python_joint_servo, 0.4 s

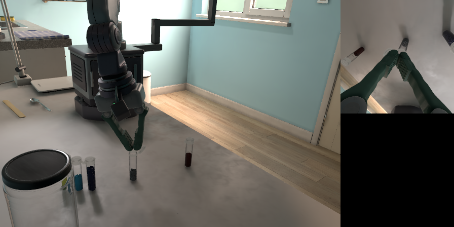R joints 24 54 97 24 34 -5, 420 -134 94, 6 22 -97, -64 -74 -21, 0. Camera 868 -379 371, -74 55 -38, 58 81 4
arm.servo_j([0.421, 0.945, 1.693, 0.425, 0.586, -0.083])
arm.gripper.move(0.000)

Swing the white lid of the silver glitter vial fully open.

arm.servo_j([0.421, 0.975, 1.686, 0.441, 0.564, -0.102])
